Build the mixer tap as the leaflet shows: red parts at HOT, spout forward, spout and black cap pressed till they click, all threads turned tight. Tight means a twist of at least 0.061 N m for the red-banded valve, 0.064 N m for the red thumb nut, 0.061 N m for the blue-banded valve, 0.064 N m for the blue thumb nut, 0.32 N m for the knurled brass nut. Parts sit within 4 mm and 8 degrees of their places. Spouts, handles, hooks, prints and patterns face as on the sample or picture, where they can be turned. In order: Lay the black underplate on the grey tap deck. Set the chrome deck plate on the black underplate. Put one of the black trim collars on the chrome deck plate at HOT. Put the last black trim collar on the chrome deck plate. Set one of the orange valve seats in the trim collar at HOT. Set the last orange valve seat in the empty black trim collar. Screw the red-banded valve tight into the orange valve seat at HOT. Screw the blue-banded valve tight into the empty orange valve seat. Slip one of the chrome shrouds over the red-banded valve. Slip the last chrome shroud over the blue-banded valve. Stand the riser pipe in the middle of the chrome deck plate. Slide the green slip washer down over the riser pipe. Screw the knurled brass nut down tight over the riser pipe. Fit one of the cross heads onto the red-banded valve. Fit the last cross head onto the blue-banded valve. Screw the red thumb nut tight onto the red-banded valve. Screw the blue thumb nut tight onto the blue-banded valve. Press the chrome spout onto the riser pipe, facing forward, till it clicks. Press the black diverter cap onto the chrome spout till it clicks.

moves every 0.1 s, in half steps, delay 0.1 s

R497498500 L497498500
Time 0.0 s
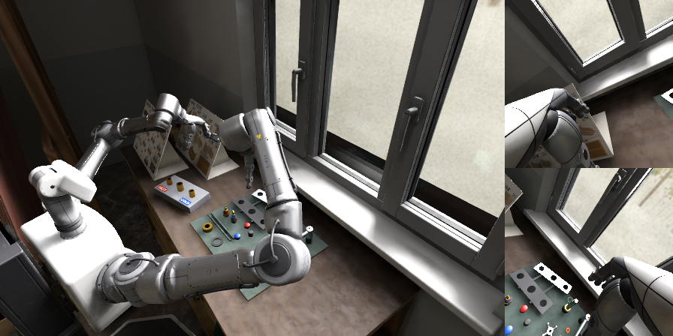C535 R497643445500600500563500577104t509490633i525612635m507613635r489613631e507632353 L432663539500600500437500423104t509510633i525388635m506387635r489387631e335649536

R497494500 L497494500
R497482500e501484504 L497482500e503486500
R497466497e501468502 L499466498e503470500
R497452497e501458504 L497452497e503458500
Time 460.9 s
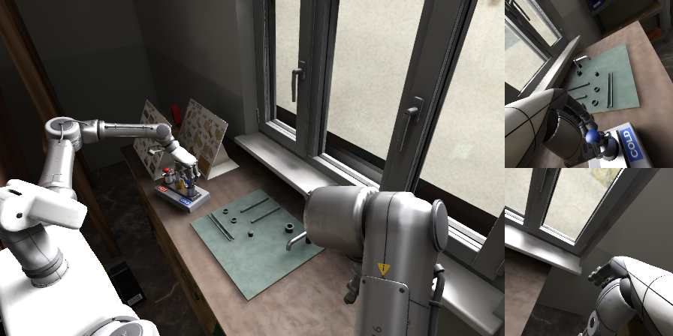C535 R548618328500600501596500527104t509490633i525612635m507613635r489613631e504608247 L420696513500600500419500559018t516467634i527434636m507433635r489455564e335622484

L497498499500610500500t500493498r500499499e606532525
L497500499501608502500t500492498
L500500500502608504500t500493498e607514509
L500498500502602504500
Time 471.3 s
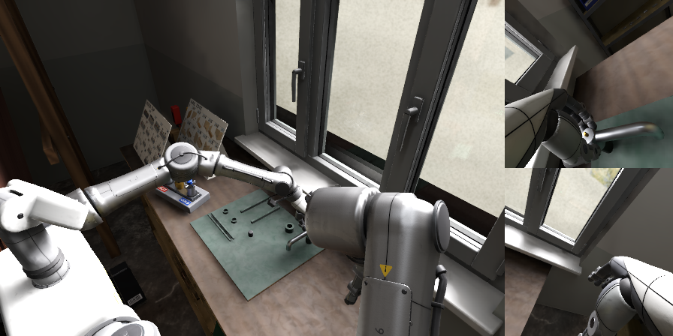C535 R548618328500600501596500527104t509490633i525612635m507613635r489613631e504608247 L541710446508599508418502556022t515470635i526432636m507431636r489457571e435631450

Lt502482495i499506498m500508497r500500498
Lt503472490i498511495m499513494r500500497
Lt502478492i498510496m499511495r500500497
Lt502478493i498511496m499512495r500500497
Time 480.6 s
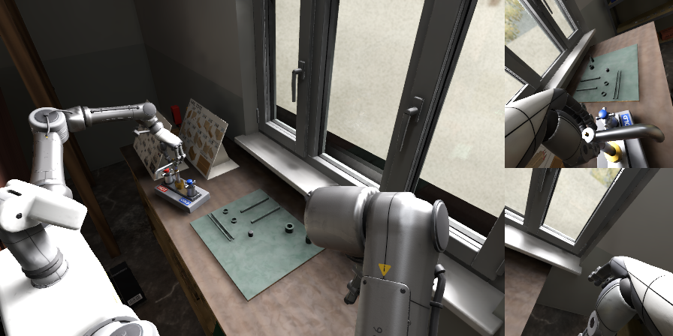C535 R548618328500600501596500527104t509490633i525612635m507613635r489613631e504608247 L404679525496600498404496527018t516467634i526434635m507433635r488453560e324607476

Lt500470488
L500500496t500470488
L503500496t500470488
L504500498t500470488
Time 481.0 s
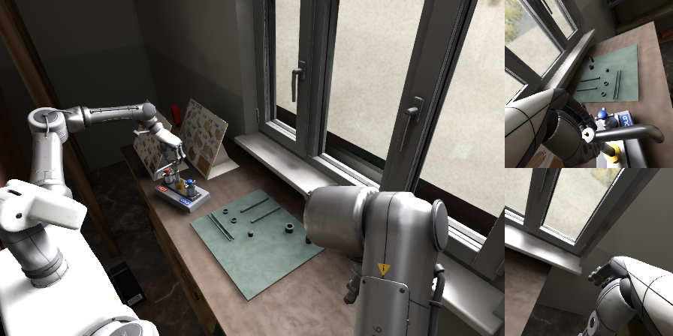C535 R548618328500600501596500527104t509490633i525612635m507613635r489613631e504608247 L404679524496600498404496527018t516467634i526434635m507433635r488453560e323607476

L503500501t500470488
L499500503t500470488
L499500503t500470488
Lt500470488
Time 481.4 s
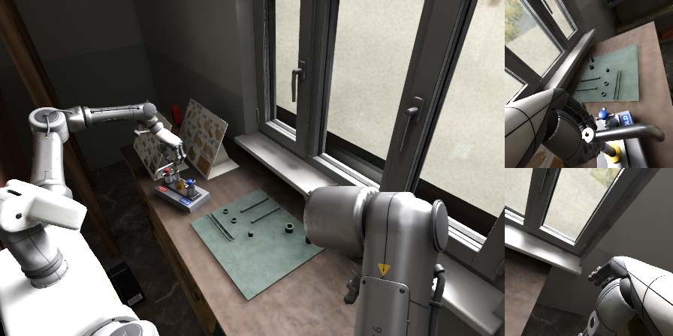C535 R548618328500600501596500527104t509490633i525612635m507613635r489613631e504608247 L404679525495600498404496527018t516467634i526434635m507433635r489453560e324607476

Lt500470488
Lt500470488
Lt500470488
L497502499502498499500t500470488
L496502497505494497500t500470488
L498502496509494496500t500470488
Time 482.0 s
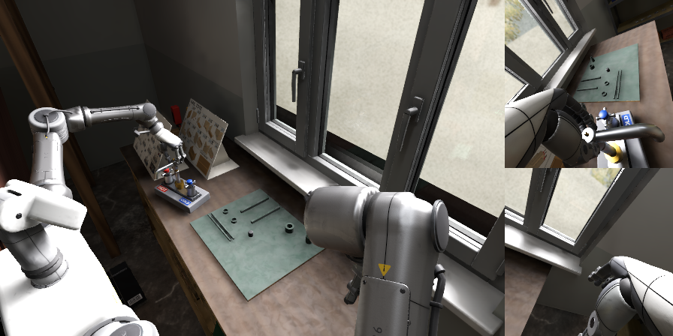C535 R548618328500600501596500527104t509490633i525612635m507613635r489613631e504608247 L404679525496600499403497525018t516467634i526434635m507433635r488453560e322607475

L498504496505496497500t500470488
L497506499t500470488
L497508499t500470489
L499508498t500470489
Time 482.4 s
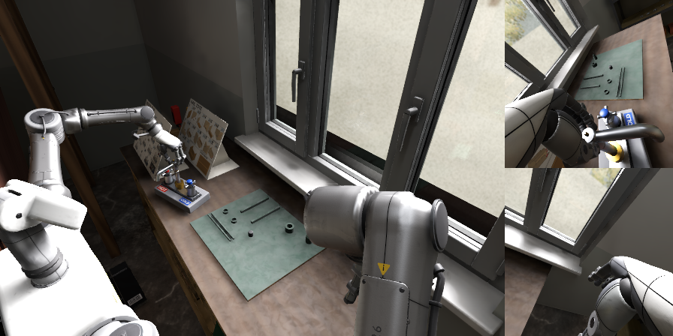C535 R548618328500600501596500527104t509490633i525612635m507613635r489613631e504608247 L404681525498600502403497523018t516467634i526434635m507433635r489453560e321608475

L499508498t500470488
L499506498t500470488
Lt500470488
Lt500470488
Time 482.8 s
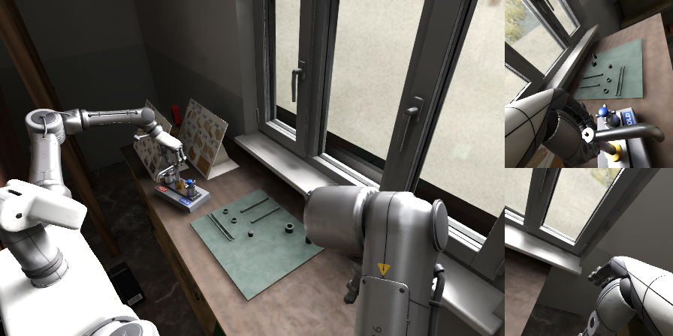C535 R548618328500600501596500527104t509490633i525612635m507613635r489613631e504608247 L404682525498600502403497523018t516467634i526434635m507433635r488453560e321608475

Lt500470488
Lt500470488
L497504499t500470488
L497510499t500470488
L498512496t500470488
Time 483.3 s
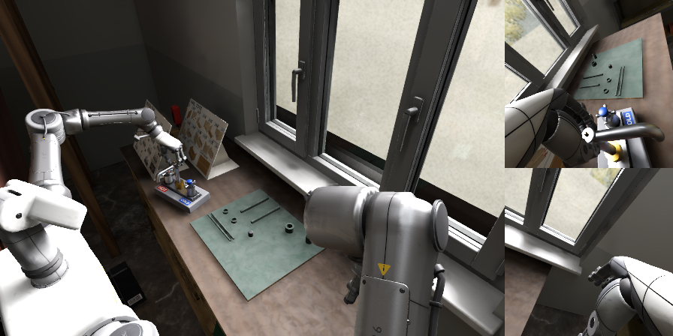C535 R548618328500600501596500527104t509490633i525612635m507613635r489613631e504608247 L404682525498600502403497523018t516467634i526434635m507433635r488453560e321608475

Lt500470488
L497512499t500470488i498513495
Lt500470489
Lt500470489
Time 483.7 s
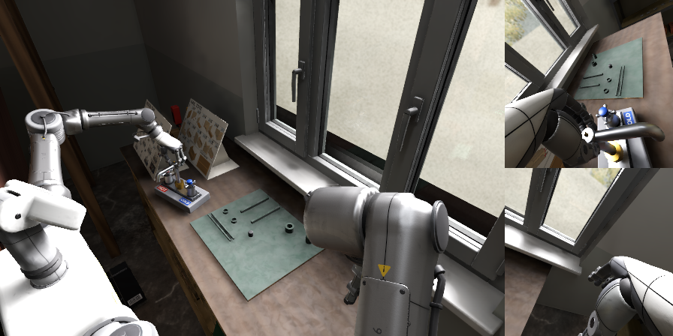C535 R548618328500600501596500527104t509490633i525612635m507613635r489613631e504608247 L404682525498600502403498523017t516467634i526434635m507433635r489453560e321608475

L496514497t501470489
L496518497t501470489
L496522497t501470489i497512496
L497528499t503469488i497513496
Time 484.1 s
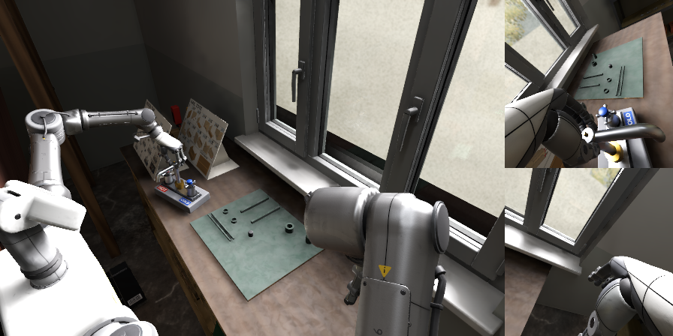C535 R548618328500600501596500527104t509490633i525612635m507613635r489613631e505608247 L404683525498600502403498523017t516468634i526435634m507433635r489453560e321608475

L496530500t503469488
Lt503468488
Lt504468488
Lt504468488
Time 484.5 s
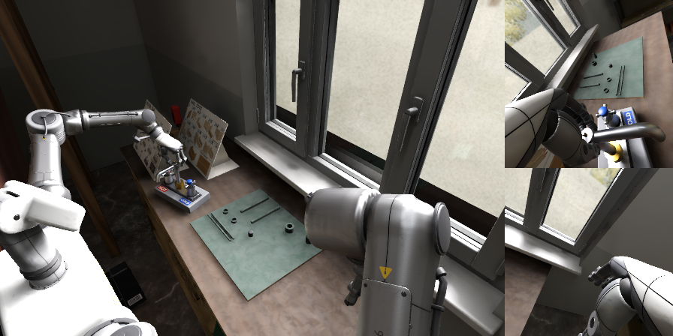C535 R548618328500600501596500527104t509490633i525612635m507613635r489613631e505608247 L404683525498600502403498523017t516468634i526435635m507433634r489453560e322609475

Lt504468488
L495520498t504468488
L495512498t504468488
L495504498t504468488
L496498497t503468488e504492498
L496494497t503469488i497513495
Lt503469488
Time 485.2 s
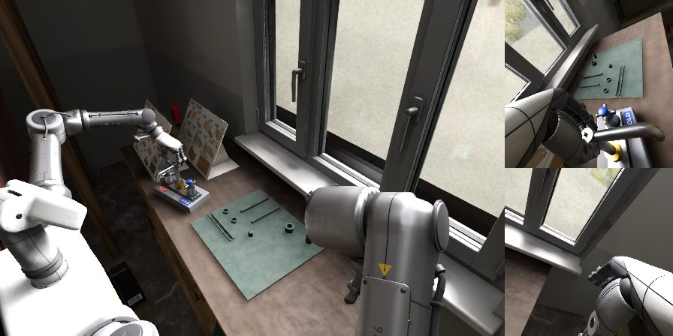C535 R548618328500600500596500527104t509490633i525612635m507613635r489613631e504609247 L404683525498600502403497523017t516467634i526434635m507433635r489453560e321608475

Lt503469488m499515493
Lt503469488
Lt503469488
Lt501484495i499507498m499508497
Lt500501500i500501500m500501500
Li500499500m500499500
hold
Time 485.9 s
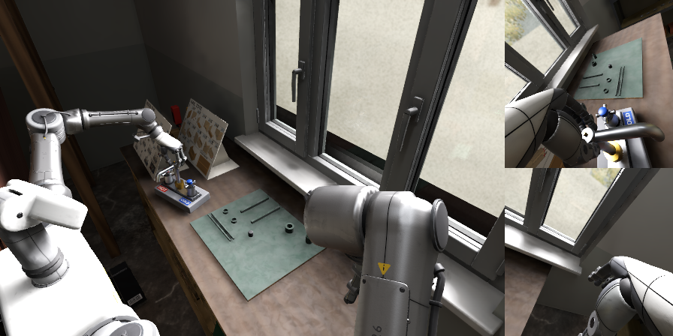C535 R548617328500600501596500527104t509490633i525612635m507613635r489613631e504608247 L404683525498600501403498523020t515469634i526433636m507432635r489453560e321608475

Lt500500499i500499500
Lt500501500m500500499
Lt499505500i500495500m500496500
Lt499507500i499490499m500492499r500502505
Lt499506500m500491500r501503507
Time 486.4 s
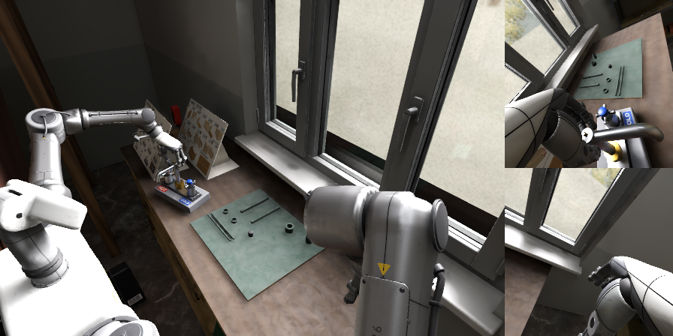C535 R548618328500600501596500527104t509490633i525612635m507613635r489613631e504608247 L404683525498600502403497523030t515474634i526427635m507426635r489454562e321608475

Li500495500m500495500r501503507
Lr500501506
Lr500500504
Lm500501500
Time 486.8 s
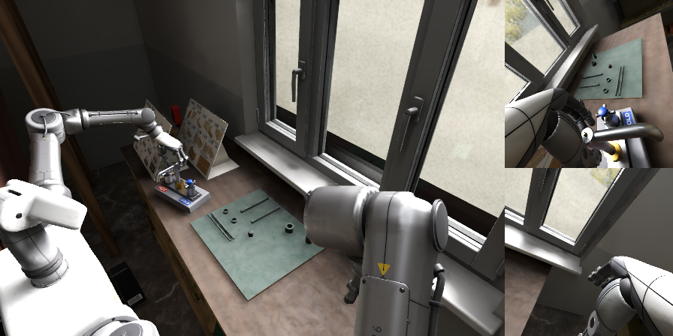C535 R548618328500600501596500527104t509490633i525612635m507613635r489613631e504608247 L404683525498600502403497523039t514477634i526422635m507421635r489457570e321608475

hold
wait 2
L499486498
L499466498
L501444497
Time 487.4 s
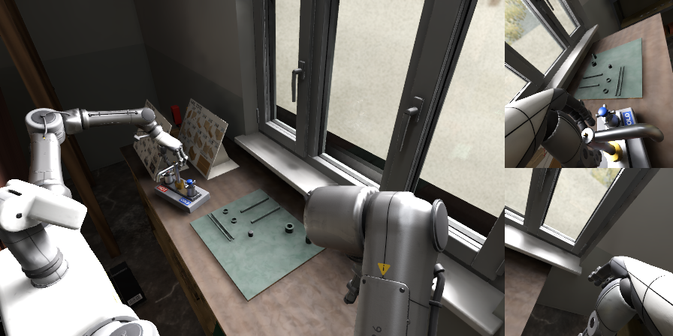C535 R548618328500600501596500527104t509490633i525612635m507613635r489613631e504608247 L404679525498600502403497523038t514477634i526422635m507422635r489457571e321607474

L507428492
L525440479500504500500
L549472460500506500500e524482504
L568506448500508500500e536484509
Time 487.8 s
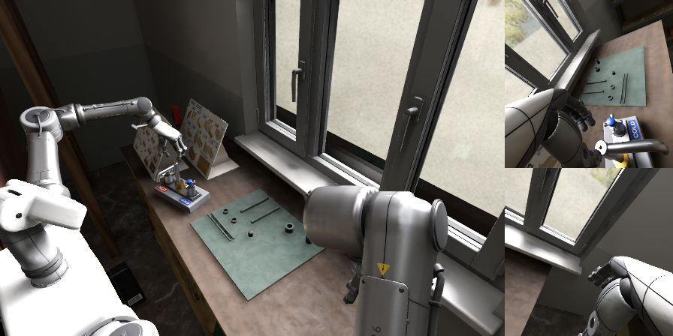C535 R547617328500600501596500527104t509490633i525612635m507613635r489613631e504608247 L410668520498600502403497525038t514477634i526422635m507422635r489457571e322604474

L574526443500510500500e542490513
L573538441499508498500e546496515
L572540442499508498500e550498515
L572538442499508498500e555498517
